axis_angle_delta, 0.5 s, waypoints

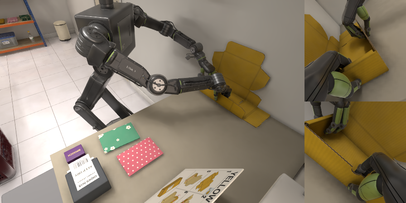R 634 31 833, 6 7 -100, 53 84 10, 0, tips 16 36 124, 21 49 124, 5 48 123, -12 46 121, -28 49 109. L 562 180 837, 13 -11 -99, -78 60 -17, 5, tips 16 -43 122, 21 -62 124, 4 -64 124, -13 -64 121, -27 -66 109. Base. Camera 442 -767 1460, -19 71 -67, 97 26 0

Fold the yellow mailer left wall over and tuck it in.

right position: -0.1 0.3 -0.4; rotation: 0.88 0.46 -0.16 0.2; thumb: 0.6 2.2 -0.9; index: -0.1 -0.8 -0.3; middle: 0.0 -0.3 -0.1; ring: 0.1 -0.4 -0.2; little: 0.0 0.1 0.0
left position: 0.5 -0.1 -0.2; rotation: 0.79 -0.60 0.14 18.4; gripper: 0.0; thumb: 0.0 -1.4 -0.6; index: 0.0 0.2 -0.1; middle: 0.1 0.2 -0.1; ring: 0.0 0.1 0.0; little: 0.1 0.2 0.0
base: 0.0 0.0 0.0
